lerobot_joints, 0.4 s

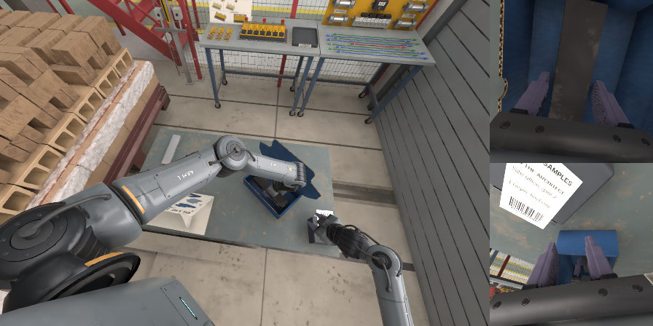R joints 29 31 -44 91 -61 -34 22, 501 -95 134, 26 41 -87, -97 13 -22, 40. L joints 69 3 -119 50 -65 -9 46, 520 140 43, 4 26 -97, 99 -13 0, 62. Torso joints 628. Base. Head 41 62. Camera 208 42 893, 35 31 -88, 66 -75 0
{"right_j1.pos": 29.0, "right_j2.pos": 30.7, "right_j3.pos": -43.6, "right_j4.pos": 90.7, "right_j5.pos": -60.6, "right_j6.pos": -33.9, "right_j7.pos": 22.0, "right_grip.pos": 43, "left_j1.pos": 69.1, "left_j2.pos": 2.9, "left_j3.pos": -118.7, "left_j4.pos": 49.8, "left_j5.pos": -64.9, "left_j6.pos": -9.0, "left_j7.pos": 46.0, "left_grip.pos": 66, "t1.pos": 628.3, "forward.pos": 0.0, "left.pos": 0.0, "turn_left.pos": 0.0, "pan.pos": 41.3, "tilt.pos": 61.9}

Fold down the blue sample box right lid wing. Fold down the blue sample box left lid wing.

{"right_j1.pos": 29.1, "right_j2.pos": 30.7, "right_j3.pos": -43.7, "right_j4.pos": 90.7, "right_j5.pos": -60.6, "right_j6.pos": -33.9, "right_j7.pos": 22.0, "right_grip.pos": 43, "left_j1.pos": 70.3, "left_j2.pos": 4.0, "left_j3.pos": -118.0, "left_j4.pos": 52.4, "left_j5.pos": -65.8, "left_j6.pos": -9.6, "left_j7.pos": 47.0, "left_grip.pos": 73, "t1.pos": 628.4, "forward.pos": 0.0, "left.pos": 0.0, "turn_left.pos": 0.0, "pan.pos": 41.2, "tilt.pos": 61.9}
